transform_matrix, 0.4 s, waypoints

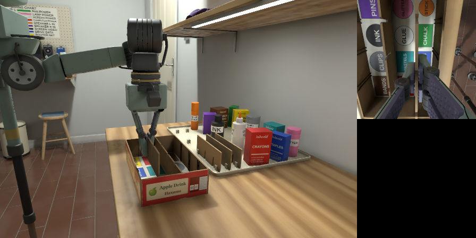R 561 -331 878, -1 0 -100, -100 -7 1, 2. Base. Camera 495 -831 1082, 26 93 -26, 96 -27 2
matrix: 0.070 -0.998 -0.005 0.561 -0.998 -0.070 -0.004 -0.331 0.004 0.006 -1.000 0.878; gripper: 0.002
base: 0.000 0.000 0.000

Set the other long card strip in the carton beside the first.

matrix: 0.062 -0.998 0.002 0.561 -0.998 -0.062 0.002 -0.331 -0.002 -0.002 -1.000 0.851; gripper: 0.000
